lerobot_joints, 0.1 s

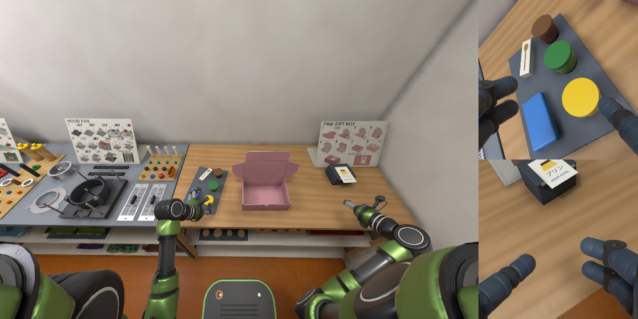R joints 60 -5 125 61 -97 63, 425 -508 192, 67 -32 -67, -47 -88 -5, 40, tips 0 -29 145, 12 28 147, -12 28 146. L joints 5 -14 129 30 -98 27, 491 174 134, 79 -11 -60, -53 -62 -58, 71, tips 0 44 146, 12 -44 147, -12 -43 147. Torso joints 654. Base. Head 0 48. Camera 111 -1 838, 67 0 -74, 0 -100 0
{"right_j1.pos": 59.9, "right_j2.pos": -4.8, "right_j3.pos": 125.2, "right_j4.pos": 60.9, "right_j5.pos": -97.5, "right_j6.pos": 63.1, "right_grip.pos": 32, "right_thumb_x.pos": 0.0, "right_thumb_y.pos": -28.9, "right_thumb_z.pos": 145.3, "right_index_x.pos": 11.5, "right_index_y.pos": 27.8, "right_index_z.pos": 146.7, "right_middle_x.pos": -11.5, "right_middle_y.pos": 28.2, "right_middle_z.pos": 146.1, "left_j1.pos": 4.6, "left_j2.pos": -14.4, "left_j3.pos": 128.7, "left_j4.pos": 30.5, "left_j5.pos": -97.7, "left_j6.pos": 27.2, "left_grip.pos": 56, "left_thumb_x.pos": 0.0, "left_thumb_y.pos": 44.4, "left_thumb_z.pos": 145.6, "left_index_x.pos": 11.5, "left_index_y.pos": -43.5, "left_index_z.pos": 147.0, "left_middle_x.pos": -11.5, "left_middle_y.pos": -43.0, "left_middle_z.pos": 146.6, "t1.pos": 653.8, "forward.pos": 0.0, "left.pos": 0.0, "turn_left.pos": 0.0, "pan.pos": 0.0, "tilt.pos": 48.0}

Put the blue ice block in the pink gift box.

{"right_j1.pos": 59.9, "right_j2.pos": -4.8, "right_j3.pos": 125.2, "right_j4.pos": 60.9, "right_j5.pos": -97.5, "right_j6.pos": 63.1, "right_grip.pos": 32, "right_thumb_x.pos": 0.0, "right_thumb_y.pos": -29.0, "right_thumb_z.pos": 145.6, "right_index_x.pos": 11.5, "right_index_y.pos": 27.5, "right_index_z.pos": 146.6, "right_middle_x.pos": -11.5, "right_middle_y.pos": 28.3, "right_middle_z.pos": 146.0, "left_j1.pos": 5.4, "left_j2.pos": -12.5, "left_j3.pos": 127.6, "left_j4.pos": 25.4, "left_j5.pos": -101.9, "left_j6.pos": 15.4, "left_grip.pos": 56, "left_thumb_x.pos": 0.0, "left_thumb_y.pos": 44.7, "left_thumb_z.pos": 145.6, "left_index_x.pos": 11.5, "left_index_y.pos": -43.9, "left_index_z.pos": 147.0, "left_middle_x.pos": -11.5, "left_middle_y.pos": -43.4, "left_middle_z.pos": 146.6, "t1.pos": 653.8, "forward.pos": 0.0, "left.pos": -0.1, "turn_left.pos": 0.0, "pan.pos": 0.2, "tilt.pos": 48.0}
